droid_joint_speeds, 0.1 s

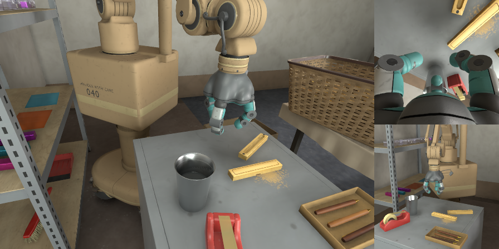R joints -63 52 136 0 90 6, 315 551 138, 0 0 -100, 55 84 0, 49, tips 0 -36 119, 30 17 118, -30 17 118. Torso joints 75. Camera 740 648 366, -79 -36 -49, -43 90 4

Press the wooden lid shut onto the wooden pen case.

[-0.21, 0.57, -0.22, -0.04, -0.02, 0.64, 0.57, 0.000, 0.000, 0.000, 0.000, 0.000, 0.000, 0.000, 0.000, 0.000, 0.000]
